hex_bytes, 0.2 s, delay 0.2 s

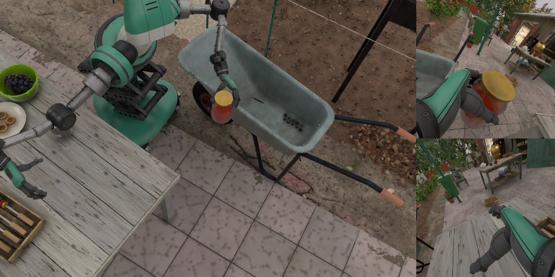R -563 1396 541, 78 58 22, 27 0 -96, 96, tips 15 -25 115, 21 119 116, 4 119 117, -13 120 114, -28 115 94. L 149 1504 972, -33 47 -82, -93 0 37, 94, tips 13 10 124, 20 -100 124, 2 -99 125, -14 -97 122, -28 -92 108. Camera 2331, 4 89 46, 100 -5 0

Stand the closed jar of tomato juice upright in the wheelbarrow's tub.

8008008008008008000008008008008008008008008008008008008008008008006D56826838C780279C2DC800800800800800800800800800800800800800800800
